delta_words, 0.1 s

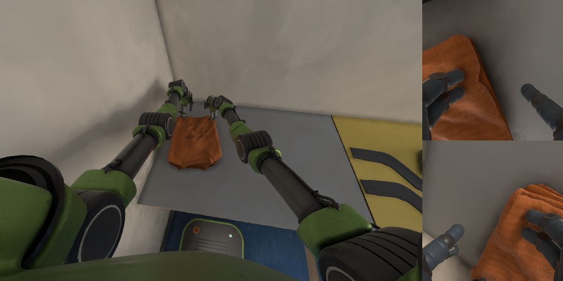R -19 721 703, -23 93 27, 44 35 -83, 72, tips 0 -44 146, 12 47 146, -12 42 146. L -161 736 716, -6 99 -11, 45 12 89, 69, tips 0 44 146, 12 -43 147, -12 -42 146. Base. Head 8 56. Camera 817, 0 83 56, 100 0 0

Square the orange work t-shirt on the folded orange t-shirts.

R left 1 up 17 away 6 tipaway 0 open 1t500500500i500498500m500501500 L right 1 up 15 away 6 tipaway 0 open 3t500501500i500499500m500498500 B500500500
